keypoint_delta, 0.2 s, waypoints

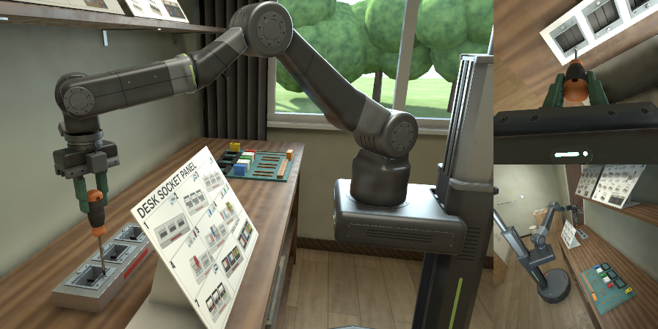R -315 316 693, 0 100 0, 61 0 79, 31. Base. Camera 541, 0 32 95, 100 0 0

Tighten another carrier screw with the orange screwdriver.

R500502500493501522506500478 B500500500
